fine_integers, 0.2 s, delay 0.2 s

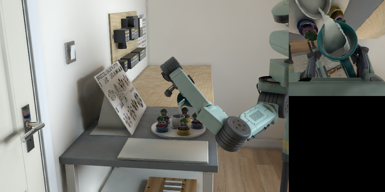R 560 -84 132, -38 -60 -70, 40 -79 47, 74. Base. Camera 647 1368 545, 9 -96 -26, -100 -8 -3
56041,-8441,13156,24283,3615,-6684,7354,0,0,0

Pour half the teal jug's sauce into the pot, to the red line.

56130,-8454,13338,24205,3588,-6702,6229,1,-1,0
